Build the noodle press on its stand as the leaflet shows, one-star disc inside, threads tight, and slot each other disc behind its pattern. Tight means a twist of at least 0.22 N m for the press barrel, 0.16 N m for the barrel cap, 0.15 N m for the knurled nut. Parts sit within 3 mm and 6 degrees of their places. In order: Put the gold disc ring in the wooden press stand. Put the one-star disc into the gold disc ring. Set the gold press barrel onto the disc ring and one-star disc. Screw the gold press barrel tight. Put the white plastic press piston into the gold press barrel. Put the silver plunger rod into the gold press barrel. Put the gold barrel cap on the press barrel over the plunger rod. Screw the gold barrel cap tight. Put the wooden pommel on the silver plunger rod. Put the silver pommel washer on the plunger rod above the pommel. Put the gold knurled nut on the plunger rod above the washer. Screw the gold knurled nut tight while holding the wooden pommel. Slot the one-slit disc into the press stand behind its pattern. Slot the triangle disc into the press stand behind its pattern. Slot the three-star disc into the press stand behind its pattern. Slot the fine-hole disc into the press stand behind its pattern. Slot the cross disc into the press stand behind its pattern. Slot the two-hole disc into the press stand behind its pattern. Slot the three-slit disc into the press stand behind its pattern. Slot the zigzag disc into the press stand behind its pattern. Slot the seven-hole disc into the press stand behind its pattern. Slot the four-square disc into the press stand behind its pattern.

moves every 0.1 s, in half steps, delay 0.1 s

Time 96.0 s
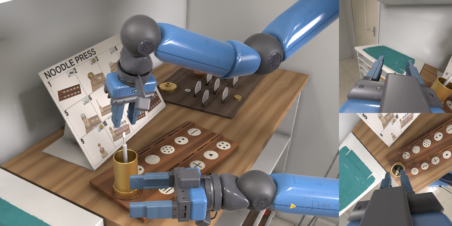C531 R473612429477594524587509549027e552583452 L481621375400500491491500600063e619625387

R538492562501458517500
R554512584512448508505
R561526596520442502500
R563530600524440500503
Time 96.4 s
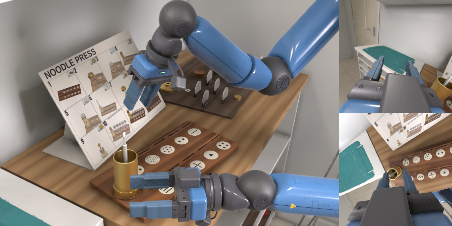C531 R481609441460590514567518572039e563601463 L481621375400500491491500600063e619625387

R564530602527440500500
R566530600530440497504
R560530600532442494500
R556530602534442493504
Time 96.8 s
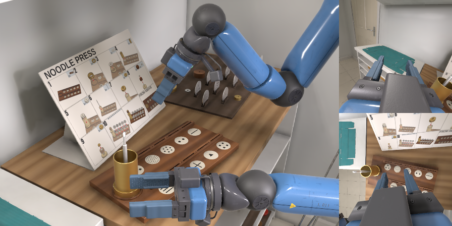C531 R495615463454588511527502596046e579616477 L481621375400500491491500600063e619625387

R549530604535442488500
R542530606535442483504
R532530607534442480500
R525530606534440480505
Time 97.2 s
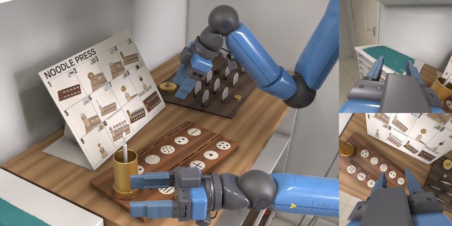C531 R506621486456589513483477596054e591622487 L481621375400500491491500600063e619625387

R518530608531440477500
R514530610527440473504
R505530610524440471500
R497530611520440472504
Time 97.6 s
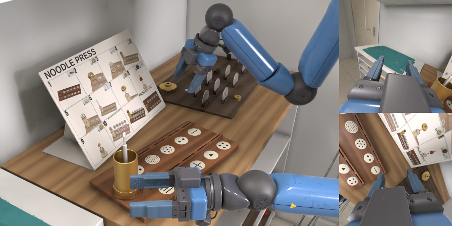C531 R510628509465592515438465570063e593623494 L481621375400500491491500600063e619625387

R487528612517438472500
R481528613513436474504
R476528613509436476500
R473528613507436477504
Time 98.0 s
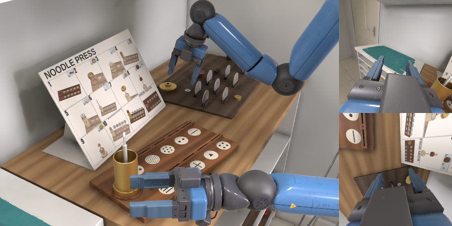C531 R508634534478597513408475529071e585619504 L481621375400500491491500600063e619625387

R471528612505436477500
R470528610500436479503
R472530605496438480500
R475534596494444483500
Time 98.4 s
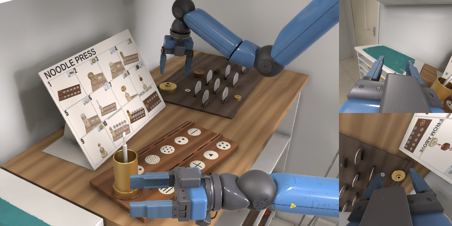C531 R502641559491599507402492481078e573609518 L481621375400500491491500600063e619625387

R482544570494458489500
R488554540495474493500
R494554519498488496500
R496544504
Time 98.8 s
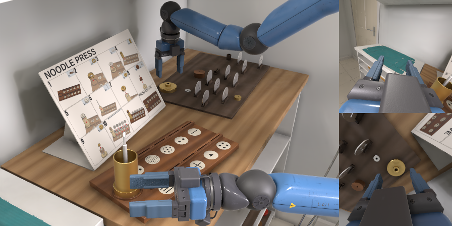C531 R499649574499600500412500452078e564597529 L481621376400500491491500600063e619625387

R499526499
R499510499
hold
hold
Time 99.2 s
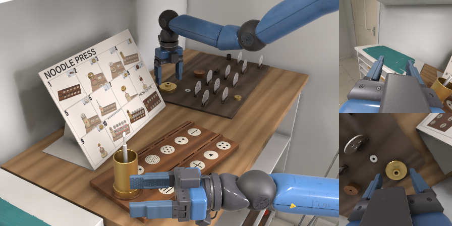C531 R498657575500600500414500450078e563596530 L481621375400500491491500600063e619625387

hold
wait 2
R500510500
R500520500
R500524500
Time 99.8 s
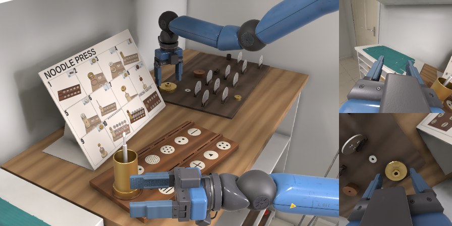C531 R498658575500600500414500450078e563596530 L481621375400500491491500600063e619625387

R500524500
R499524499
R499522499500498500477
R500512500
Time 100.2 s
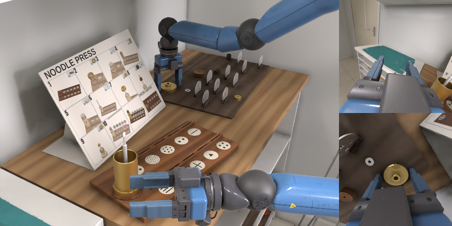C531 R498664575500600500414500450078e563595530 L481621375400500491491500600063e619625387

hold
hold
R500500500
hold
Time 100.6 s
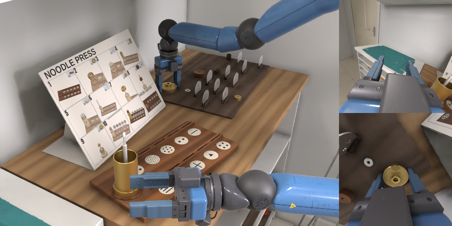C531 R498666575500600500414500449067e563595530 L481621375400500491491500600063e619625387

hold
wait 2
R500472500
R500442497
R500428492503502506500
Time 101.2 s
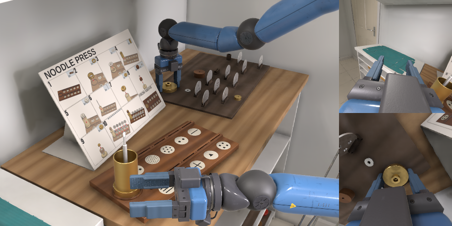C531 R498664575500600500414500449067e563595530 L481621375400500491491500600063e619625387

R502428486505502510500
R503432476506502511500
R503438467508502512500
R506446452506502511500
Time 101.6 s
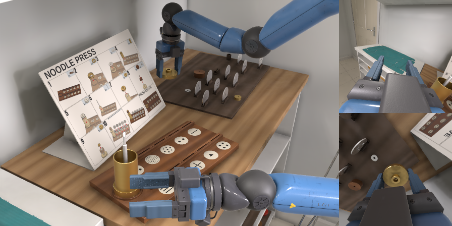C531 R498648572494600504413497450067e567601526 L481621375400500491491500600063e619625387

R510450433505504513500
R513460412504506514500
R516470396502508513500
R517476386499508513500
